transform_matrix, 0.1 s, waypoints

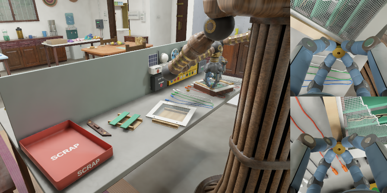R 801 -51 881, 0 0 -100, 48 88 0, 22, tips 0 -20 178, 21 1 178, -1 22 179, -21 -1 178. L 583 56 883, -1 0 -100, 26 -97 0, 22, tips 0 21 178, 20 0 178, 0 -21 178, -21 0 178. Base. Camera -799 576 1397, 92 -1 -39, -2 -100 -3
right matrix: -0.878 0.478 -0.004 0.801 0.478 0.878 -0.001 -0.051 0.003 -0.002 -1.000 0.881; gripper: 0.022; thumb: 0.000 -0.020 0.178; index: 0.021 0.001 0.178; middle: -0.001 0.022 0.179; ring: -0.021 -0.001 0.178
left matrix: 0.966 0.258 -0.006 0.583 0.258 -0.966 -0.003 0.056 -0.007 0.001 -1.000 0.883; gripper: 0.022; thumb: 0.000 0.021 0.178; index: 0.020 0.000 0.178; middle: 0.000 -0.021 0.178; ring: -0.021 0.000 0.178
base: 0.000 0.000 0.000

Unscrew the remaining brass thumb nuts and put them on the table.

right matrix: -0.999 -0.040 -0.004 0.801 -0.040 0.999 -0.003 -0.051 0.005 -0.002 -1.000 0.881; gripper: 0.007; thumb: 0.000 -0.016 0.176; index: 0.015 0.000 0.175; middle: 0.001 0.015 0.175; ring: -0.015 0.000 0.176
left matrix: 0.968 0.252 -0.004 0.582 0.252 -0.968 -0.001 0.056 -0.005 0.000 -1.000 0.882; gripper: 0.007; thumb: 0.000 0.017 0.176; index: 0.012 0.001 0.173; middle: 0.001 -0.017 0.176; ring: -0.016 0.000 0.175
